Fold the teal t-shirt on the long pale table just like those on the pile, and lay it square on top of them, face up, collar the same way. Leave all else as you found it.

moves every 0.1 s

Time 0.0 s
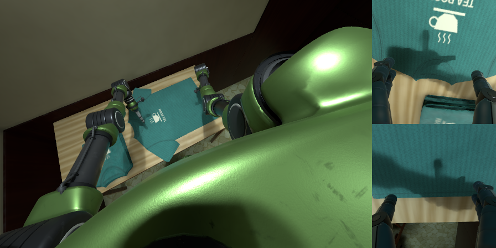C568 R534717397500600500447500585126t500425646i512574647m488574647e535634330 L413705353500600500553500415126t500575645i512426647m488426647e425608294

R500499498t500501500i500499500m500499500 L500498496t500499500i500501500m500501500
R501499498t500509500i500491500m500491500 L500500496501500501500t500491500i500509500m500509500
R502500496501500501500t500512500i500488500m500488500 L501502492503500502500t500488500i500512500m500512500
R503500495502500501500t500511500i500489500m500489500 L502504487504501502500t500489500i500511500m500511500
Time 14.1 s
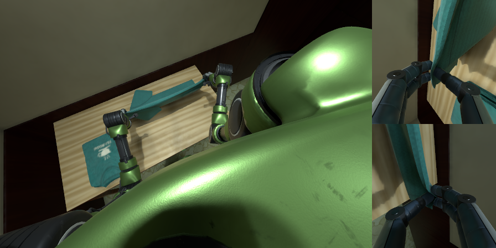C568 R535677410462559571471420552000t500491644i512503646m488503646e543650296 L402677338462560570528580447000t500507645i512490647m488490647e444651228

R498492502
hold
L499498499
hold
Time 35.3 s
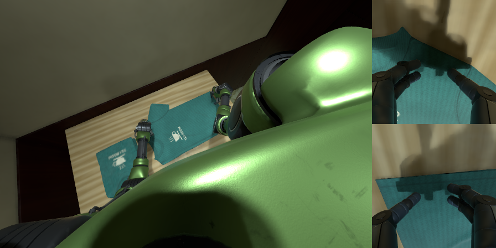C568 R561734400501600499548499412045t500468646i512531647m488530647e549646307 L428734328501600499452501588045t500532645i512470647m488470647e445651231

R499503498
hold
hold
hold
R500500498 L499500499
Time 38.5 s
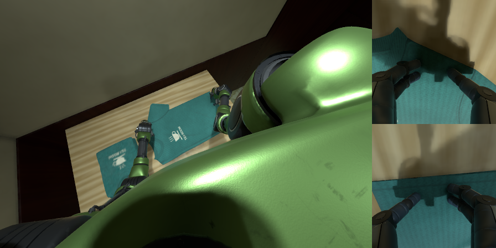C568 R561738401501600499547499412045t500468645i512530647m488530646e549646310 L428738329501600499453501588045t500531645i512469646m488469647e445651234

hold
Rm500500499
hold
Lt500500501
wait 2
Rt500505500i500495500m500496500 Lt500495500i500505500m500505500
Lt500495500
R500503499 Lt500494500m500505500
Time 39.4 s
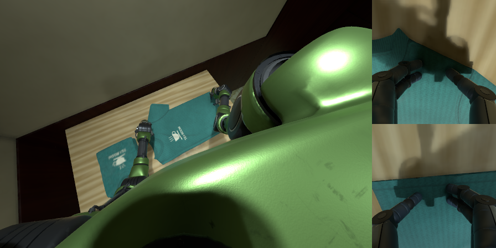C568 R561738401501600500547499412039t500471645i512527647m488528646e549646309 L428738329500600500453501588038t500528646i512473646m488472647e445651234

R500503498499500500500t500505500i500495500m500496501 Lt500494500i500505500m500505500
Rt500505500i500495500m500496501 Lt500494500i500505500m500505500
Rt500505500 Lt500495500m500505500
Rt500505500i500495500m500495500 Lt500495500i500505500m500505500
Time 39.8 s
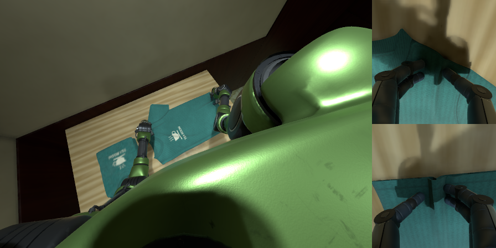C568 R561738401501600499547499412031t500476645i512524647m488525647e549646310 L428738329500600500453501588028t500522646i512477646m488477647e445651234

Rt500505500i500495500m500495500 Lt500495500i500505500m500505500
Ri500495500m500495500 L500504498t500495500m500505500
Rt500504500i500495500m500495500 Lt500495500i500505500m500505500
Rt500504500i500495500m500495500 L500503498t500495500m500505500
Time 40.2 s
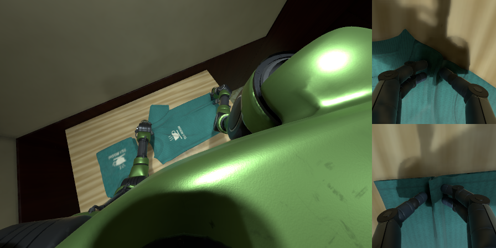C568 R561738401501600499547499412022t500480645i512519647m488520647e549645310 L428738329501600499453501588019t500517646i512482646m488482646e445651234

Rt500504500i500495500m500495500 Lt500494500i500504500
Rt500504500i500495500m500495500 Li500504500m500504500
Rt500504500i500495500m500495500 Lt500494499i500504500m500505500
Rt500504500i500495500m500495500 Lt500499499i500504500
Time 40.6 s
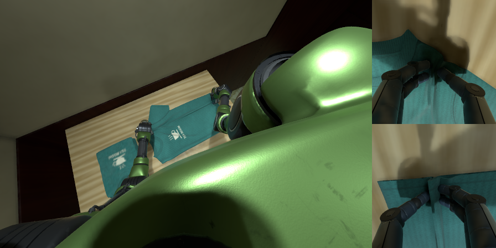C568 R561738401501600499547499412013t500484645i512514647m488515646e549645310 L428738329501600500453501588011t500514646i512485646m488486646e445651234

Rt500504500i500495500m500495500 Li500504500m500505500
Rt500504500i500495500m500495500 Li500504500m500505500
Rt500504500i500495500m500495500 Li500504500
Rt500504500i500495500m500495500 L500502498t500499500i500504500m500505500
